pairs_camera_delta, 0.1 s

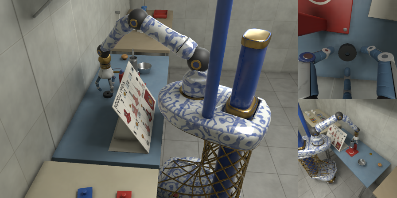R -247 -61 1619, 1 82 57, -48 50 -72, 75, tips 0 -45 146, 39 23 146, -39 22 146. Base. Camera 928, -1 -82 -58

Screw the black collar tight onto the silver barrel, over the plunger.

position x=-1 y=+2 z=+2 grip=+1 thumb thumb_x=+0 thumb_y=+0 thumb_z=+0 index index_x=+0 index_y=+0 index_z=+0 middle middle_x=+0 middle_y=+0 middle_z=+0 | base forward=+0 left=+0 turn_left=+0.0
